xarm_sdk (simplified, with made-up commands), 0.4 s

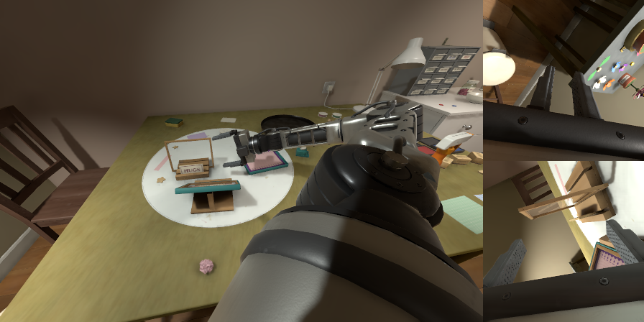R 428 -451 112, 86 39 -33, -36 1 -93, 105. L 410 442 165, 38 50 -78, 24 76 60, 24. Base. Head -57 38. Camera 87 -72 463, 43 -66 -62, -84 -55 0
right.set_servo_cartesian([427.8, -450.5, 111.8, -109.4, 8.7, -68.8])
right.set_gripper_position(810)
left.set_servo_cartesian([409.7, 442.0, 164.9, 142.2, 9.9, 154.8])
left.set_gripper_position(186)
base.move(0.0, 0.0, 0.0)
head.move(-56.7, 38.1)

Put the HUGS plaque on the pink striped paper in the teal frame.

right.set_servo_cartesian([435.7, -386.4, 114.8, -122.4, 7.3, -42.8])
right.set_gripper_position(847)
